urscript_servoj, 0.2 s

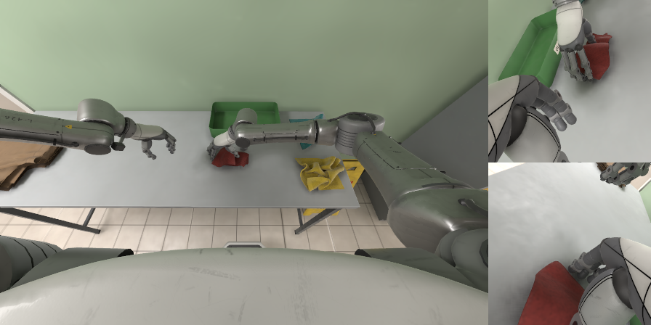R joints 63 27 -82 96 68 -45 -4, 558 92 827, 0 -5 -100, 7 100 -5, 104, tips 9 -9 133, 25 112 135, 6 112 136, -12 112 131. L joints 91 86 -126 129 60 -20 24, 502 323 933, -9 10 -99, -63 76 14, 50, tips 13 -18 134, 25 -84 135, 7 -84 135, -12 -84 132. Torso joints 769. Base. Head 0 57. Camera 126 2 1454, 54 0 -84, 0 -100 0
servoj([1.0994, 0.4635, -1.4228, 1.6790, 1.1802, -0.7821, -0.0685]) # right
rq_move(0) # right
set_thumb([0.009, -0.009, 0.133]) # right
set_index([0.025, 0.112, 0.135]) # right
set_middle([0.006, 0.112, 0.136]) # right
set_ring([-0.012, 0.112, 0.131]) # right
servoj([1.5877, 1.4962, -2.1965, 2.2569, 1.0491, -0.3455, 0.4178]) # left
rq_move(133) # left
set_thumb([0.013, -0.018, 0.134]) # left
set_index([0.025, -0.084, 0.135]) # left
set_middle([0.007, -0.084, 0.135]) # left
set_ring([-0.012, -0.084, 0.132]) # left
set_torso([0.769])
set_base([0.000, 0.000, 0.0000])
set_head([0.0006, 0.9987])

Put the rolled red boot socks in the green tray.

servoj([1.1092, 0.4468, -1.4336, 1.6631, 1.1716, -0.8054, -0.0489]) # right
rq_move(134) # left
set_thumb([0.013, -0.018, 0.133]) # left
set_index([0.024, -0.084, 0.135]) # left
set_middle([0.007, -0.084, 0.136]) # left
set_ring([-0.012, -0.085, 0.132]) # left
set_head([0.0023, 0.9985])
